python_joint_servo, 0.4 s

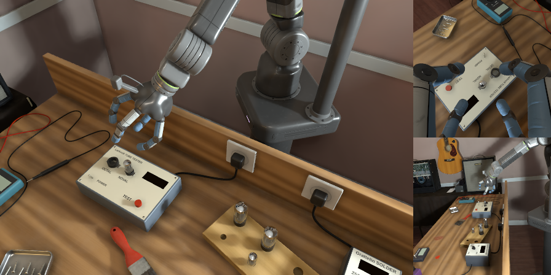R joints -2 8 36 116 -53 32 -153, 510 244 216, 65 4 -76, -50 -73 -46, 75, tips 0 -45 147, 45 0 146, 0 45 147, -45 0 147. Camera 438 827 794, -14 -66 -74, -98 22 -1
arm.servo_j([-0.031, 0.145, 0.626, 2.020, -0.916, 0.565, -2.667])
arm.gripper.move(0.075)
arm.move_thumb(0.000, -0.045, 0.147)
arm.move_index(0.045, 0.000, 0.146)
arm.move_middle(0.000, 0.045, 0.147)
arm.move_ring(-0.045, 0.000, 0.147)

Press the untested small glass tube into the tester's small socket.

finish()
